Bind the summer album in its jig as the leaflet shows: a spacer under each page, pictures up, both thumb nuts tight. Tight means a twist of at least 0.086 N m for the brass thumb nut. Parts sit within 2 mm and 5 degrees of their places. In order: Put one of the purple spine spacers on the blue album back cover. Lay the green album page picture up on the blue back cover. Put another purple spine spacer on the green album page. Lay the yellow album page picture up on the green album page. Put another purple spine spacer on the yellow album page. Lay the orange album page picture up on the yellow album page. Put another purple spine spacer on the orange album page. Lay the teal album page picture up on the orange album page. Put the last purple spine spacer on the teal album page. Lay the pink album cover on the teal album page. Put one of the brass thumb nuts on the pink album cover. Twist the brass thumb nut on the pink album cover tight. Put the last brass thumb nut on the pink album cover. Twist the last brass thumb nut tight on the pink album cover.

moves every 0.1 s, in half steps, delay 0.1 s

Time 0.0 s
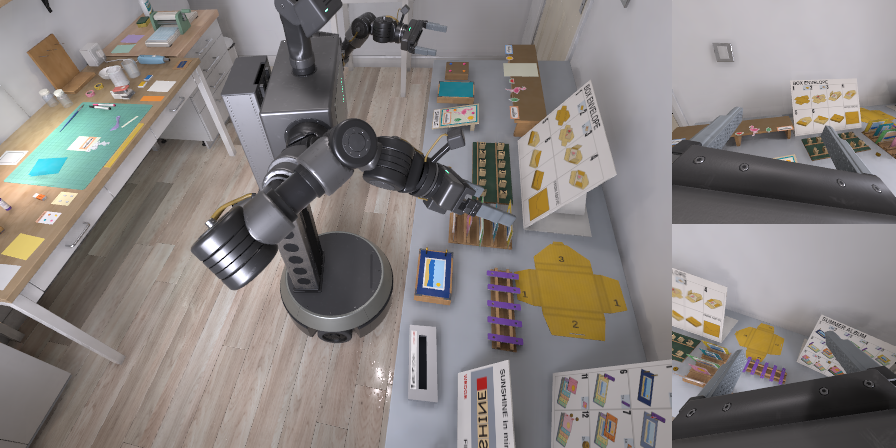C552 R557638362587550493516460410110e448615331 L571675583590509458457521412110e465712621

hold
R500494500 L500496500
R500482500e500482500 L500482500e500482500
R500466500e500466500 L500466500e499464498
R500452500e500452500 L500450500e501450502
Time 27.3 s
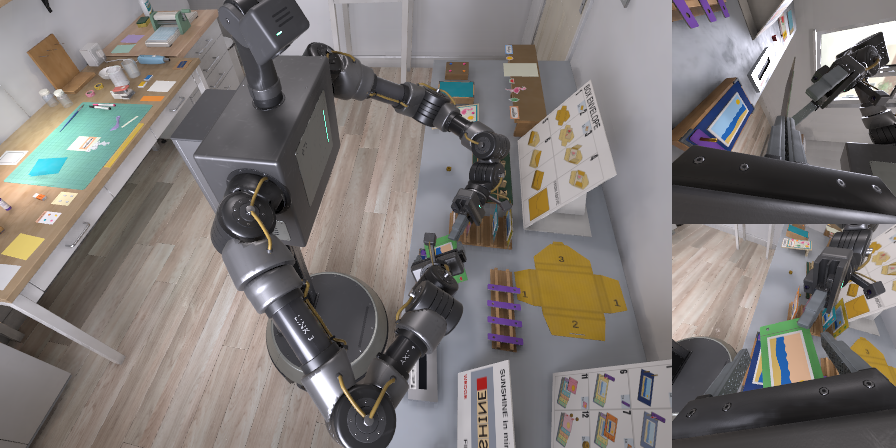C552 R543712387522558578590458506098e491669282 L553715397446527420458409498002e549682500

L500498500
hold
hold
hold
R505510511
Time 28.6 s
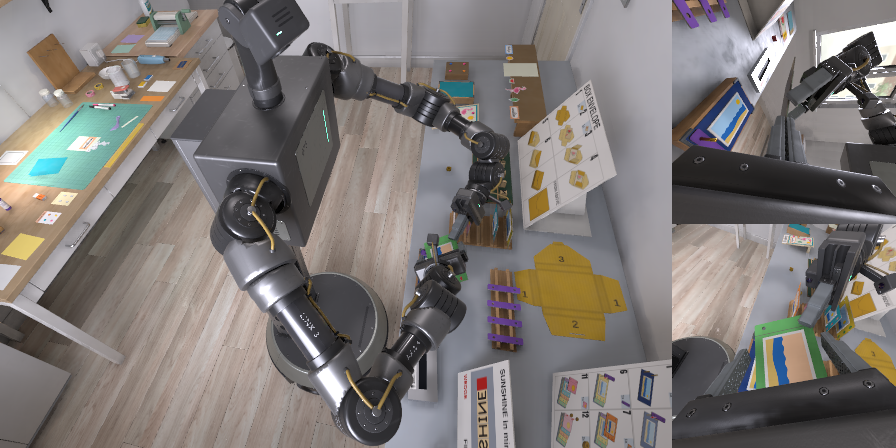C552 R545717390522558578590458506098e493672286 L553715397447527420458409498002e549682501

R500500500
hold
L500500500
hold
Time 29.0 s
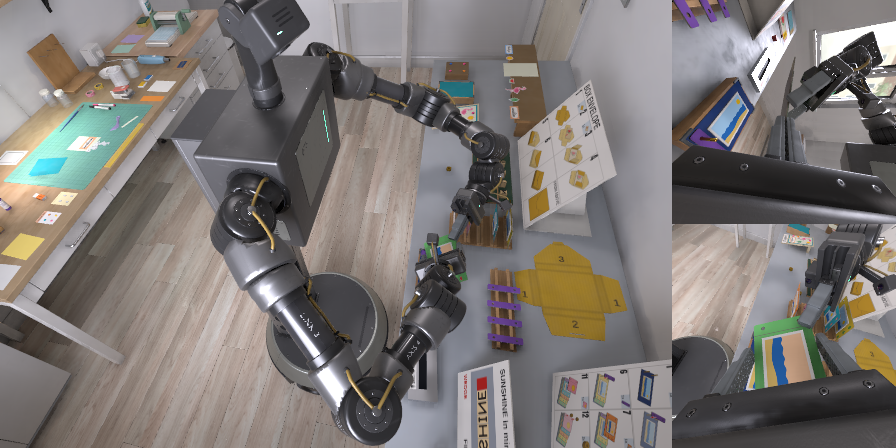C552 R545717390522558578590457507085e493672286 L553715397446527420458409498002e549682501

R500500500498500501495
hold
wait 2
L500500500500500500520
hold
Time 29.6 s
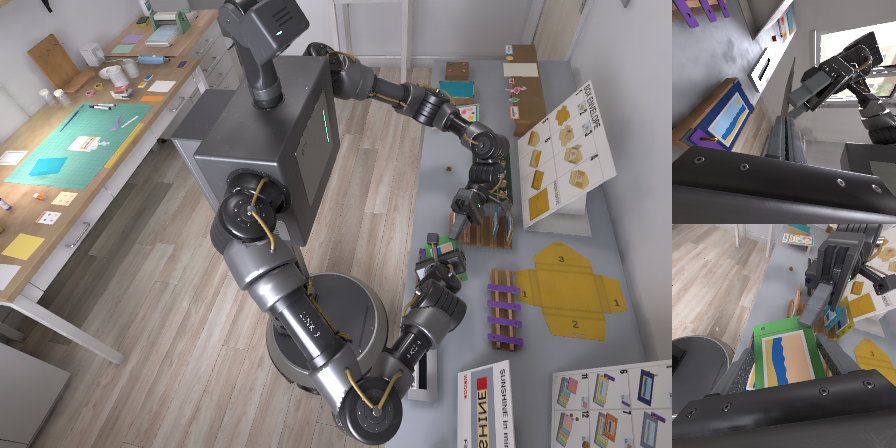C552 R545717390522559578590457507085e493672286 L553715397447527420458409498002e549682501

hold
hold
hold
hold
L504496507
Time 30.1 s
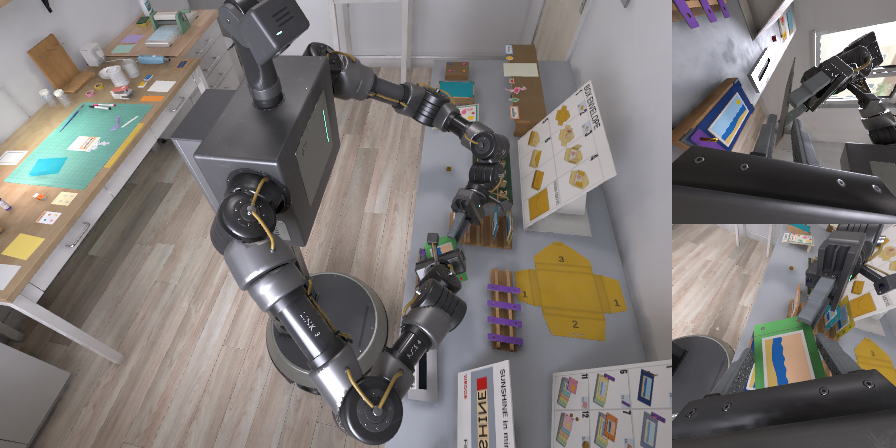C552 R545717390522559578590458507085e493672286 L553715397446527420458409498022e549682501

L512492519
L526488538501502497500
L540488560499502491500
R498504501502502503500 L551492577498504478500
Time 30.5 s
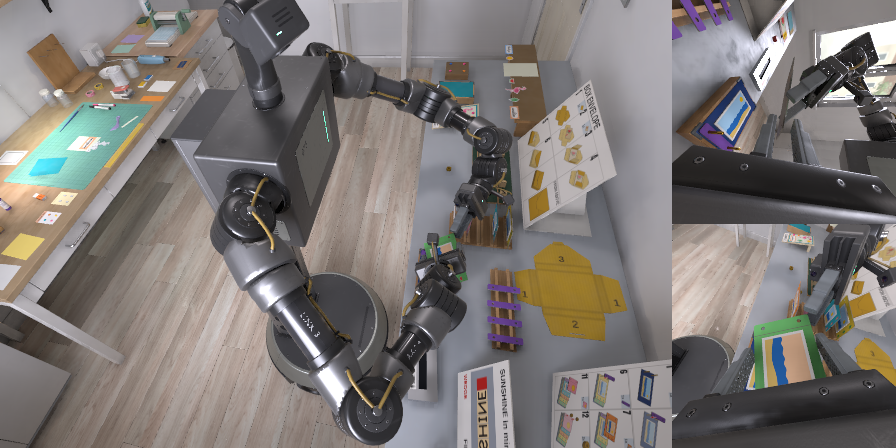C552 R545717390522559578590457507085e493672286 L556713402446528420457410498022e550680503

R498510501501506509500 L553506585498508459500
R496520500502512518500 L551516581498512447500
R494532499503516527500 L550522580496514441500
R492544498503520536500 L549522578496514441500
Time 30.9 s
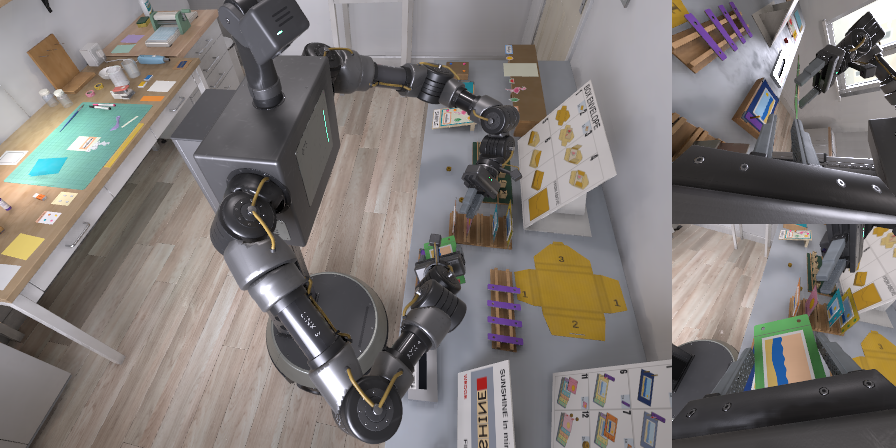C552 R545720390521560577594465501085e493673287 L567715419452541423433426503022e553670512

R493550500504524540500 L551520577496514441500
R491548501503524538500 L553520577496512441500
R493540500501522532500 L553520577496512441500
R494532499500516523500 L550520575494512442500
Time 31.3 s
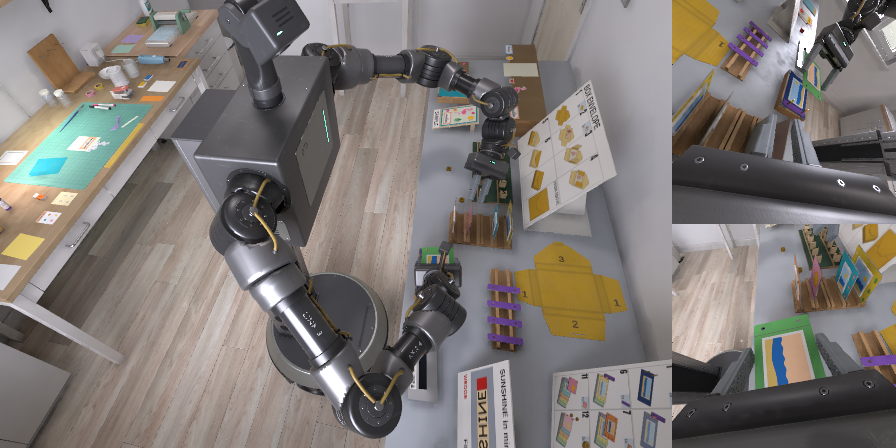C552 R543730390517563576599491485085e493677289 L577719435465556425409460512022e552662522

R496524500501508513500 L546518570496512446500
R497516499501504506500 L541514557497510454500
R500508500 L531508542498506466500
L518506524497504481500
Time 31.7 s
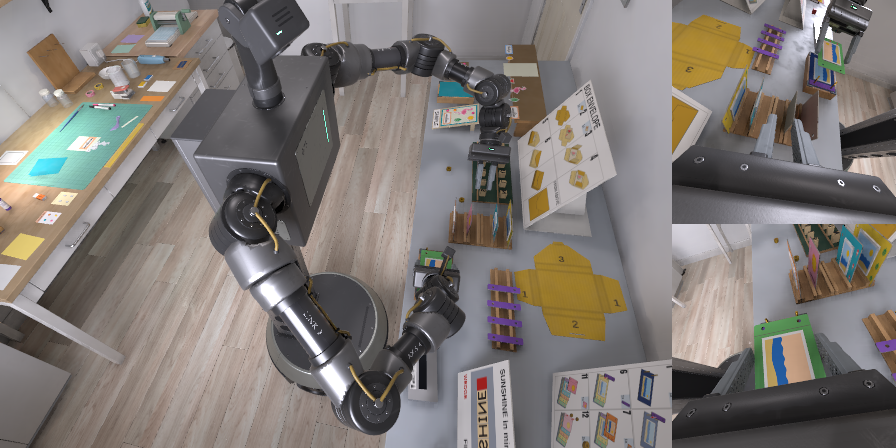C552 R543734390516564575598501479085e493680291 L586722448481564426402494520022e548658531

L506502510
hold
L500500500
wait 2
R503500512
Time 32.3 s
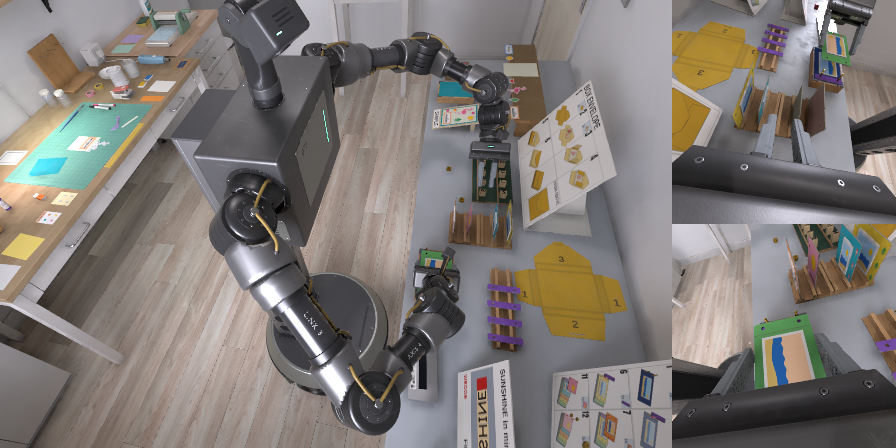C552 R543734390516564575598500479085e493680291 L587723450484564425402500521022e547657533

R506502525500498500500
R507504533
R507506531
R505506523
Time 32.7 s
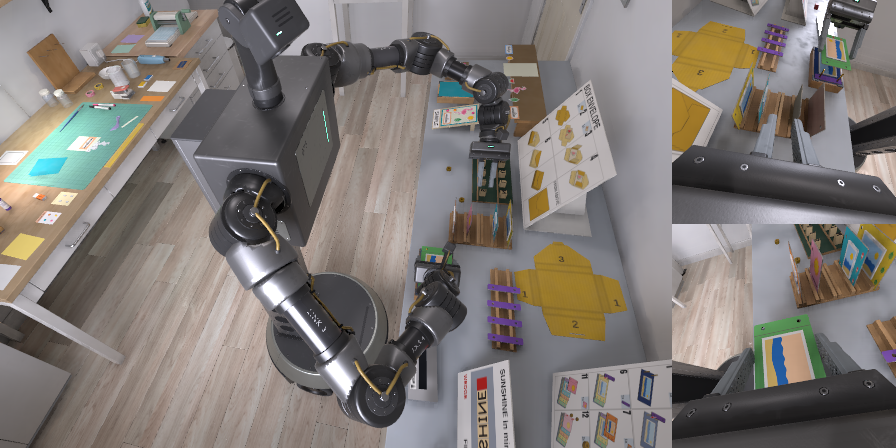C552 R544735395515564575598500480085e495681294 L587723450484564425402500521022e547657533

R503506512499498498500 L500498500502500499500
R500506504
R500508500
R500510500
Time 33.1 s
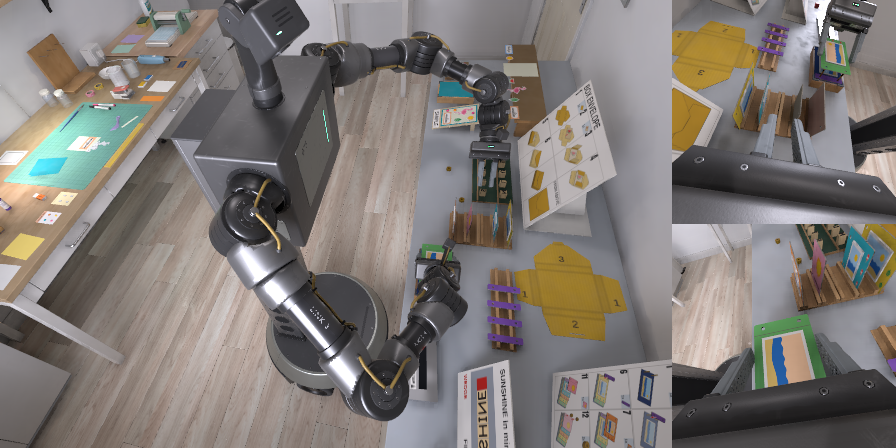C552 R544736398515564575598500481085e497682296 L587723450484565426402500521022e547657533

R500512500
R500516500
R499520498
R499522498
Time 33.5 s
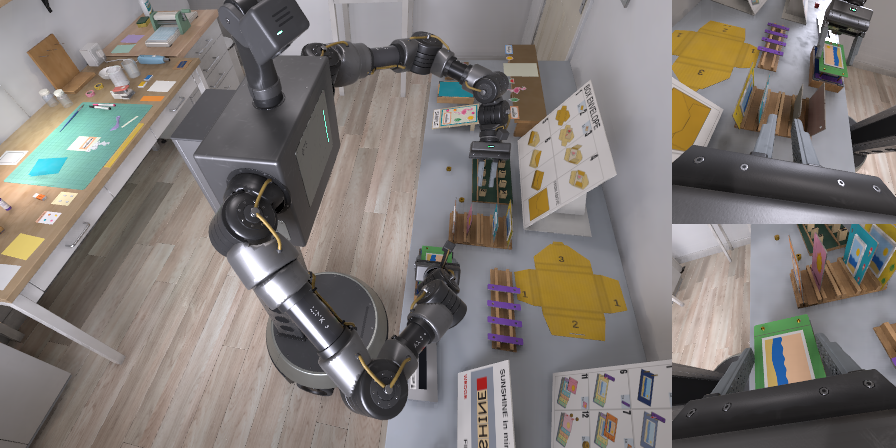C552 R545739398515564575598500481085e496683297 L587723450484565426402500521022e547657533

R498522501
R500522500
R499518498
R499512498
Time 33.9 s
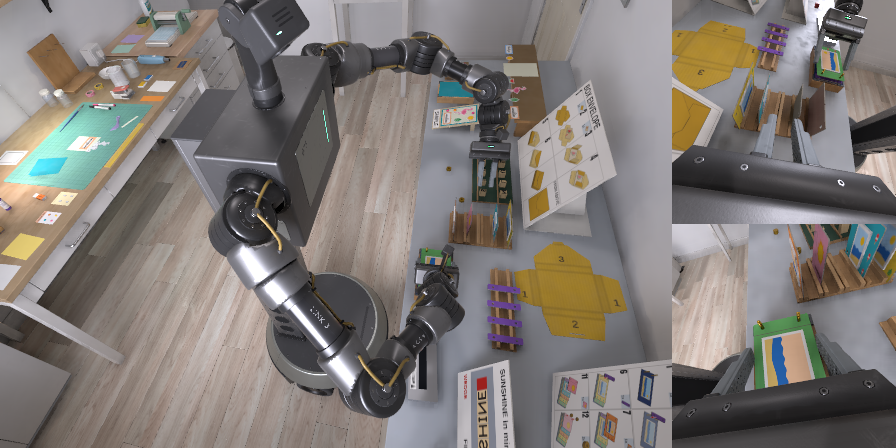C552 R545744398515564575598500481085e496686298 L587723450484565426402500521022e547657533

R500504500500500500514
R500502500498500501513
hold
hold
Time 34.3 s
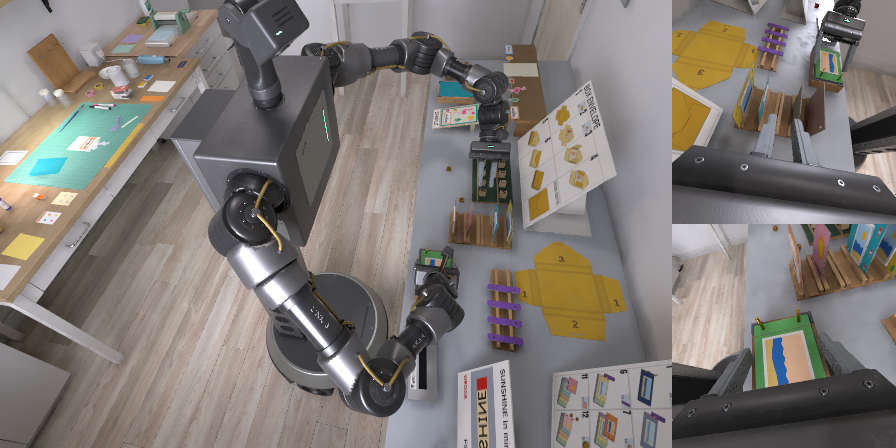C552 R544745398514565575598500481098e496686299 L587723450484565426402500521022e547657533

hold
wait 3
R500482500
R502462499
R510438494
